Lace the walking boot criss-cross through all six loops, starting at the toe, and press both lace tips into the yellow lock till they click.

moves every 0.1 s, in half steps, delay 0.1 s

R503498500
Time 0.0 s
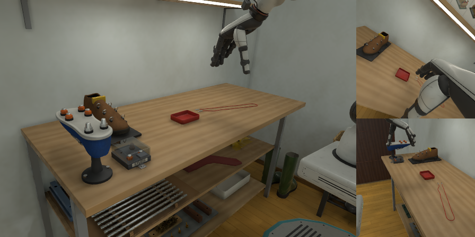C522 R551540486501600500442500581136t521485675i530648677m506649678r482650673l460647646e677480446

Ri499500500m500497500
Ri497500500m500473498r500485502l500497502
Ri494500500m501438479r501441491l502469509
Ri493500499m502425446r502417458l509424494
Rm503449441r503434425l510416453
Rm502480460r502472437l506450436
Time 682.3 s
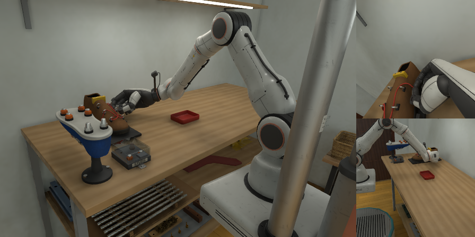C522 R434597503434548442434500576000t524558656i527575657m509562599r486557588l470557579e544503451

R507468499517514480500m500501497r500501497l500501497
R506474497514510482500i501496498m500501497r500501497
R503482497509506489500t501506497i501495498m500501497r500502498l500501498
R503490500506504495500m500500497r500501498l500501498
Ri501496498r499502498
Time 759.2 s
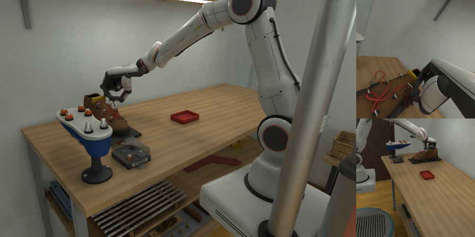C522 R432585501471595505408470525000t525557655i527574657m509563592r486560582l469559574e550489428

R476488476509474495500t500503498i500497498m500500502r500500501l501499501
R478494482512462492500m500499503r500499502l501499502
R482496484512454489500m500499503r500499503l501499502
R485498484511452488500t500504498
R488496484510450491500i501496498
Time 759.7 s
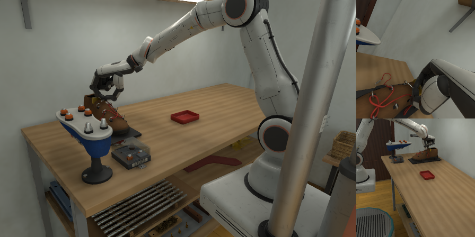C522 R426584496476597507403477492000t524557655i527574657m509562594r486559584l470557576e543493433

R495498486510450493500m500501500r499500499
R503500489513450496500t501505498i501495498m500501499r499501498l500501499
R509500489514450498500m500501498l500501498
R513500491514450501500m500500498r500501498
R515502492513452502500
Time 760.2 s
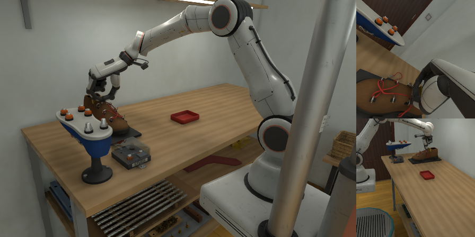C522 R425584492477597509417486446000t525557655i527574657m510563593r485560583l469558575e537499440

R516504494511452503500m500500499l501500499
R519504497511456506500r500500499
R521506500508462506500
R518504499505472506500
R511504501503482503500
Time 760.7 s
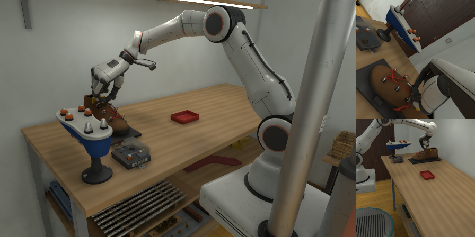C522 R429585491468594510446490417000t525557655i527574657m510563592r486560582l469558574e535503444

R508500500501490501500
Ri500496498
R503498500499500499500t500504498l500500501
Ri500497498m500500502r500500502l501499502
Rm499500503r500499503
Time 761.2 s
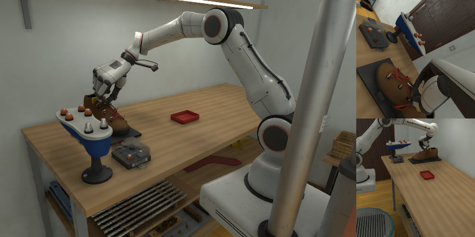C522 R429586491466594509451490413000t524557655i526574657m510563592r486560582l469558575e534504445

Rm499499503l501499502
R506498500m500500502r500500502
R510500502501498501500
R511502503503496500500
R514504504503494500500
